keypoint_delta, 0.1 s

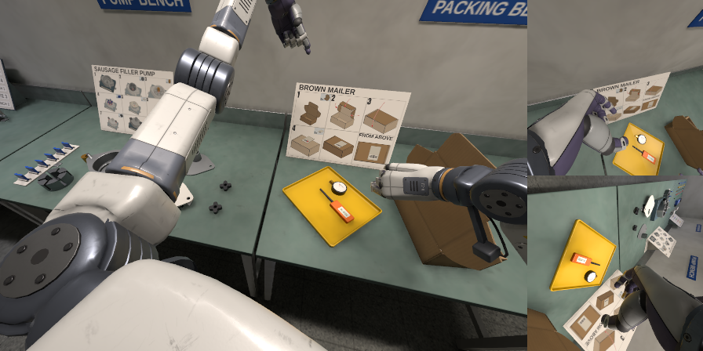R 322 368 312, 37 60 71, -92 33 20, 38, tips 15 10 124, 15 84 125, 7 44 74, -10 40 66, -22 39 59. L 122 155 637, 50 72 -48, -24 -42 -87, 32, tips 15 -14 125, 15 -80 125, 6 -43 74, -10 -40 66, -21 -39 60. Base. Head 34 47. Camera 580, 0 74 68, 100 0 0

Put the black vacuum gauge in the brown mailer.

R484522554498515490488513492t500497500i500502500m500500500l500500500 L500500500501502504499498496t500500500i500500500m501500500r500500500l500500500 B500500500
